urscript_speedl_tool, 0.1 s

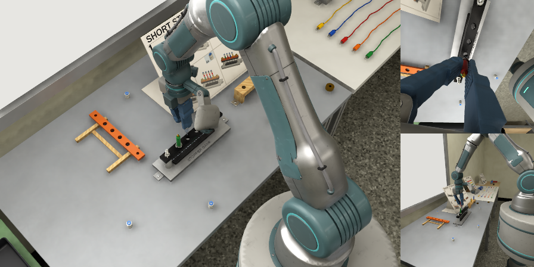R -43 1038 751, 9 99 -8, 70 -12 -70, 10. Camera 1187, 0 82 57, 100 0 0

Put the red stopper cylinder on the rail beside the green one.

speedl(in_tool([-0.001, 0.008, 0.051, -0.01, -0.13, -0.02]), a=5)
rq_move(254)
